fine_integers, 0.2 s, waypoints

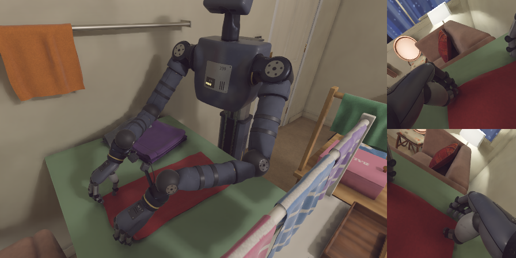R 638 -94 832, 9 12 -99, 98 -17 6, 32, tips 13 23 124, 23 70 125, 4 70 126, -13 70 122, -28 72 109. L 675 75 833, 14 -20 -97, -97 16 -17, 0, tips 19 -45 123, 21 -59 127, 4 -51 124, -13 -48 121, -28 -51 110. Base. Camera 827 459 1441, -66 -54 -53, -65 76 3
63820,-9417,83170,-23627,-19969,-2255,3159,1304,2343,12427,2337,7037,12527,398,6968,12557,-1254,7018,12172,-2770,7195,10938,67478,7499,83312,19875,-23718,3770,0,1875,-4484,12277,2134,-5916,12673,407,-5116,12438,-1265,-4825,12144,-2785,-5061,10950,0,0,0

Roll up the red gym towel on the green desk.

63884,-9399,83032,-23510,-19854,-1792,4487,1477,1522,12426,2115,7854,12528,383,7820,12555,-1258,7825,12181,-2764,7927,10947,67482,7505,83302,19836,-23670,3584,0,1741,-5657,11796,1999,-4473,12151,415,-4791,12256,-1265,-4864,12145,-2772,-5105,10951,23,0,-3
